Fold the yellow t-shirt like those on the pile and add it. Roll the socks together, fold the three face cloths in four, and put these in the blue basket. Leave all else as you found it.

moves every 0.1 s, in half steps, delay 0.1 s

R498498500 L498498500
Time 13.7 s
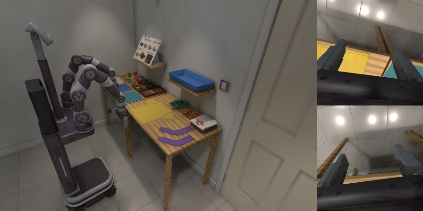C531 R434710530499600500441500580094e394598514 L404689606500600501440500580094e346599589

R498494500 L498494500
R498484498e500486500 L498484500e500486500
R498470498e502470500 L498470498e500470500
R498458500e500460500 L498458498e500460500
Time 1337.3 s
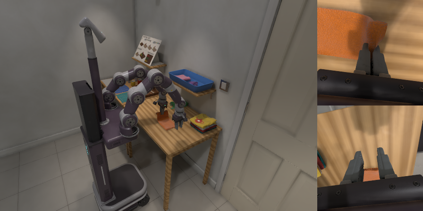C531 R543709517504600506416506446030e497599498 L515722589499600500454500589008e465618577

L528488455500498500500
L528498455500498500500
L528504455500498500500
L528510457
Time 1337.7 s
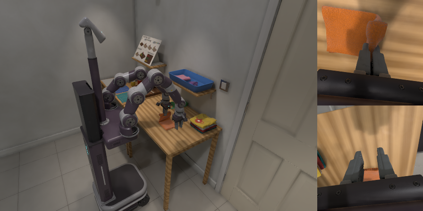C531 R543709517504600506416506446030e497599498 L521720579499600500452500588008e467619572

L524522461500498498500
L519534466
L514542475
L510544483
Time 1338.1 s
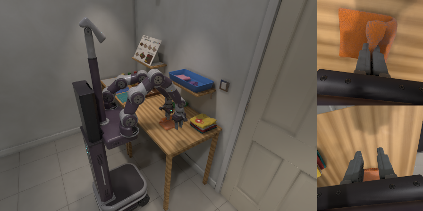C531 R543709517504600506416507446030e497599498 L527726571499600500451500587008e472625567

L505536489500498500500
L500524496
L498510500
hold
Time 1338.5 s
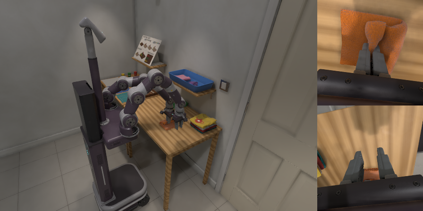C531 R543709517504600506416507446030e497599498 L528733569499600500450500587008e475631566

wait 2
L498500500
L498500500500500500510
L500496498500500498509
L501494494502500498513
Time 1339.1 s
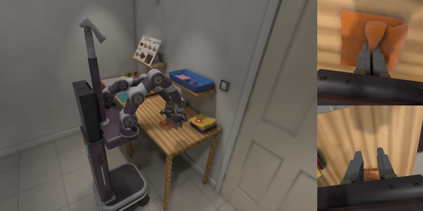C531 R543709517504600506416506446030e497599498 L528734569499600500450500587015e475632566

L503496490
L505498489500500500511
L505498489
L505498489500500498511
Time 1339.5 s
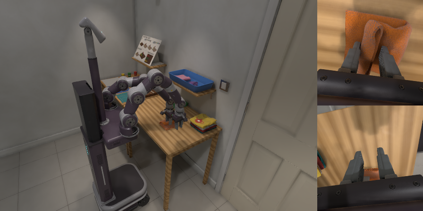C531 R543709517504600506416507446030e497599498 L529733567500600500450500587039e475632565

L503498490
L503498490500500500510
L505498489
L503498492
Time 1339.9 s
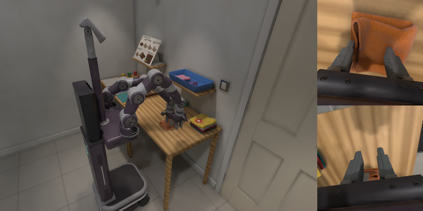C531 R543709517504600506416507446030e497599498 L530733565500600500450500587060e476633563

hold
L498498498
hold
hold
hold
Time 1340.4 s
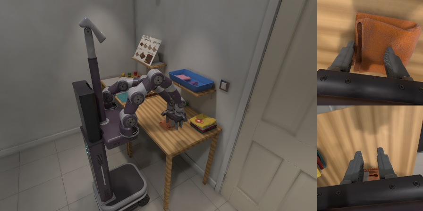C531 R543709517504600506416506446030e497599498 L531733564500600500450500587060e476633563

hold
hold
L496498502
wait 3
L501496494500500500511
L505494489500500500518
